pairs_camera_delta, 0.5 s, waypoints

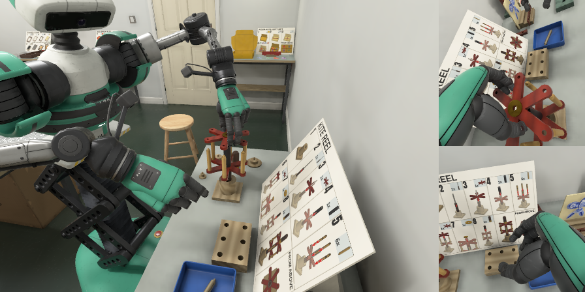R -54 84 484, 41 36 84, 80 30 -52, 24, tips 15 20 124, 15 74 126, 6 43 74, -10 40 66, -22 39 60. L 25 -29 682, 1 85 52, -33 -49 81, 55, tips 15 -11 125, 23 -81 126, 7 -82 126, -10 -43 56, -22 -41 51. Base. Camera 549, -3 -85 -52

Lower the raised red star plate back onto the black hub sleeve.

R: position x=+0 y=+0 z=+0 grip=+1 thumb thumb_x=+0 thumb_y=+0 thumb_z=+0 index index_x=+0 index_y=+0 index_z=+0 middle middle_x=+0 middle_y=+0 middle_z=+0 ring ring_x=+0 ring_y=+0 ring_z=-1 little little_x=+0 little_y=+0 little_z=+0 | L: position x=+0 y=+13 z=+7 rotation rx=-0.7 ry=+0.1 rz=-0.1 grip=-15 thumb thumb_x=+1 thumb_y=-16 thumb_z=-2 index index_x=+1 index_y=+8 index_z=+0 middle middle_x=-1 middle_y=+9 middle_z=-2 ring ring_x=+0 ring_y=+0 ring_z=+0 little little_x=+1 little_y=+1 little_z=+1 | base forward=+0 left=+0 turn_left=+0.0
